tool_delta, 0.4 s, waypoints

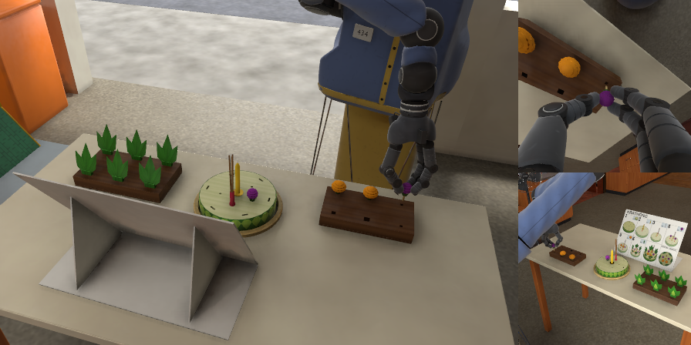R 368 646 816, 6 97 -23, 97 0 23, 13, tips 0 -18 177, 15 19 179, -15 16 178. Base. Camera 1542, 1 60 80, 100 -2 0

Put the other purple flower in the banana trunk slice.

R504461472497500489487t500517493i500485495m500489496 B500500500
